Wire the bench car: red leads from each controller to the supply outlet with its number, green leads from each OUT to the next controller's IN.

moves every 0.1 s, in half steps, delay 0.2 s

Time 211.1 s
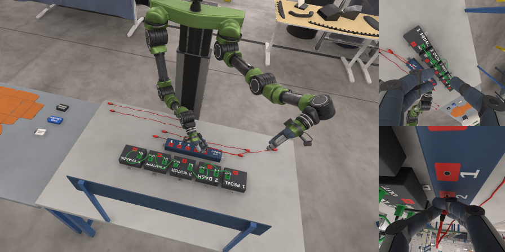C551 R547782433560575474520518596000t500493641i512494641m488514646e481767540 L602683379458590494434465433026t500522646i512479647m488479647e607674467

Rt500497501i500501500m500501499
R499490504t500498500i500501499
R501482504t500501500
R501476504
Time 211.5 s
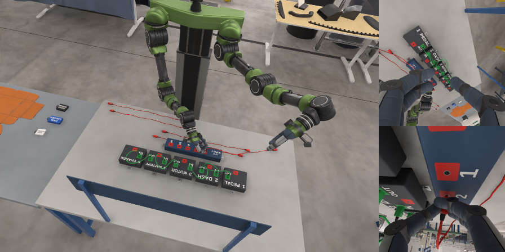C551 R546782433559576474520517597000t500490642i512497641m488516646e482767539 L602684378458590495434465433026t500522646i512479647m488479647e607674467

R501474504
R499480504
Rt500499500i500504501
Rt500497502i500512504m500498501
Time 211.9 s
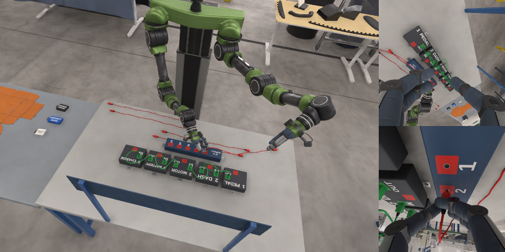C551 R547779433559576474520517596000t500491642i512498641m488516646e482767539 L602683379458590495434465433026t500522646i512479647m488479647e607675467

Rt500495503i500514505m500499501
Rt500495502i500513504
R500498502i500510503
Rt500499501i500508504
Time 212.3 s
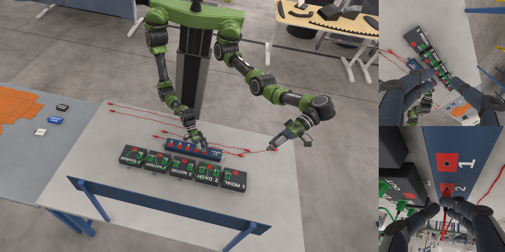C551 R547778433559576474520517596005t500488644i512505643m488515647e482767539 L602683379458590495434465433026t500522646i512479647m488479647e607675467

Rt500503501i500499502
hold
Rt500505500i500493499
Rt500506500i500493499
